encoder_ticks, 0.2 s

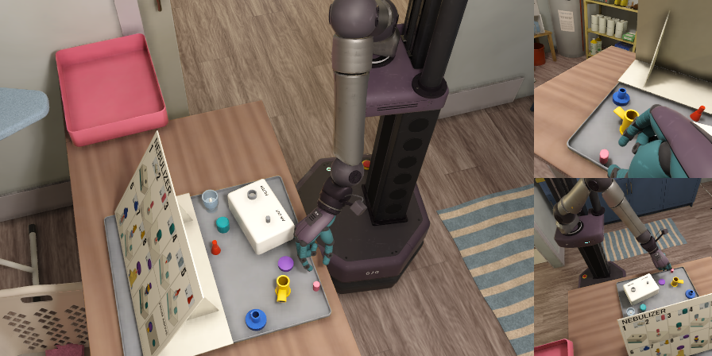R joints -61 51 11 103 50 -28 3, 294 537 78, -11 44 -89, 97 26 1, 15, tips 15 26 124, 15 68 125, 6 43 75, -10 40 66, -22 39 59. Torso joints 733. Base. Camera 488 1184 1345, -7 -58 -81, -99 13 -1
1353,2633,2169,3217,2620,1729,2083,15,15,26,124,15,68,125,6,43,75,-10,40,66,-22,39,59,733,0,0,2048

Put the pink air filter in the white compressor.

1355,2643,2177,3213,2663,1684,2134,15,15,26,125,15,68,125,6,43,75,-10,40,67,-22,38,60,733,0,0,2048
